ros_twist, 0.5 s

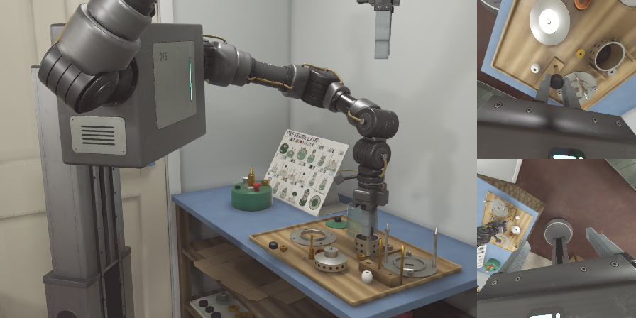R 555 -103 607, 0 0 -100, 0 -100 0, 110. L 529 322 125, 0 0 -100, 36 93 0, 23. Base. Camera 580 -1041 639, -28 93 -23, 96 28 -2

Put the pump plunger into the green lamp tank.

right_twist: {linear: {x: 0.000, y: 0.000, z: 0.000}, angular: {x: 0.00, y: 0.00, z: 0.00}}
right_gripper: {position: 0.110}
left_twist: {linear: {x: -0.155, y: 0.140, z: 0.029}, angular: {x: -0.01, y: 0.01, z: 0.05}}
left_gripper: {position: 0.000}
cmd_vel: {linear: {x: 0.000, y: 0.000}, angular: {z: 0.000}}
